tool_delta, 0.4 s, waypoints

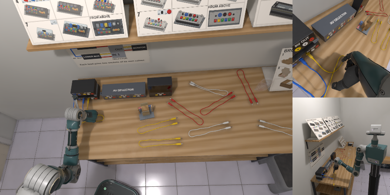R -487 1179 425, -47 88 11, 87 43 26, 54, tips 16 0 125, 15 94 126, 6 43 75, -10 40 66, -21 39 60. Base. Camera 1276, -9 91 42, 100 10 0

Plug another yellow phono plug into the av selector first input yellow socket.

R500503506500500500499t499500500i500500500m500500499r500500500l500500500 B500500500
